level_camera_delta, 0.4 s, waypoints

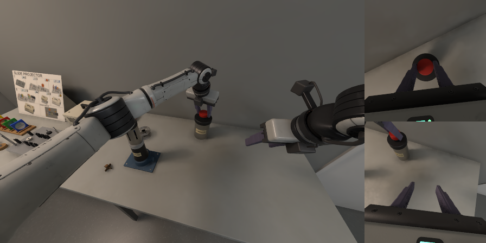R 262 322 259, 3 87 50, 100 0 -7, 66. L 113 384 507, 21 92 34, 85 0 -52, 48. Base. Head 7 41. Camera 553, 0 66 75, 100 0 0

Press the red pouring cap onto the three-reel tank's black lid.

R500500500 L500502500500500500556 B500500500
